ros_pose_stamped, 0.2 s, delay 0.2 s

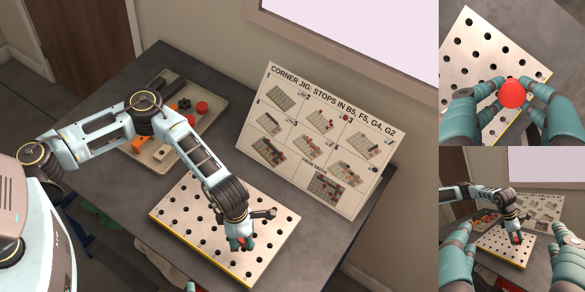R 440 -130 320, 31 94 -15, 95 -32 -2, 112, tips 19 -66 131, 19 66 131, -19 66 131, -19 -66 131. L 528 81 113, 19 -3 -98, -17 -98 0, 18, tips 19 17 130, 19 -17 130, -19 -17 130, -19 17 130. Base. Camera 382 -401 1192, 10 58 -81, 99 -16 0
right_pose: {position: {x: 0.4395, y: -0.1297, z: 0.3204}, orientation: {x: -0.619, y: -0.436, z: -0.526, w: 0.388}}
right_gripper: {position: 0.1117}
right_thumb: {thumb_x: 0.0186, thumb_y: -0.0658, thumb_z: 0.1312}
right_index: {index_x: 0.0186, index_y: 0.0657, index_z: 0.1312}
right_middle: {middle_x: -0.0186, middle_y: 0.0657, middle_z: 0.1312}
right_ring: {ring_x: -0.0186, ring_y: -0.0657, ring_z: 0.1312}
left_pose: {position: {x: 0.5277, y: 0.0814, z: 0.1134}, orientation: {x: 0.992, y: -0.087, z: 0.096, w: 0.007}}
left_gripper: {position: 0.0182}
left_thumb: {thumb_x: 0.0193, thumb_y: 0.0169, thumb_z: 0.1303}
left_index: {index_x: 0.0186, index_y: -0.0175, index_z: 0.1305}
left_middle: {middle_x: -0.0186, middle_y: -0.0167, middle_z: 0.1303}
left_ring: {ring_x: -0.0186, ring_y: 0.0166, ring_z: 0.1305}
base: {forward: 0.0000, left: 0.0000, turn_left: 0.000}

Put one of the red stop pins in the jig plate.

right_pose: {position: {x: 0.4394, y: -0.1306, z: 0.3204}, orientation: {x: -0.618, y: -0.436, z: -0.526, w: 0.388}}
left_pose: {position: {x: 0.5656, y: 0.0482, z: 0.0833}, orientation: {x: 0.985, y: -0.137, z: 0.103, w: 0.016}}
left_gripper: {position: 0.0032}
left_thumb: {thumb_x: 0.0186, thumb_y: 0.0024, thumb_z: 0.1247}
left_index: {index_x: 0.0186, index_y: 0.0045, index_z: 0.1205}
left_middle: {middle_x: -0.0186, middle_y: 0.0043, middle_z: 0.1203}
left_ring: {ring_x: -0.0186, ring_y: -0.0046, ring_z: 0.1208}
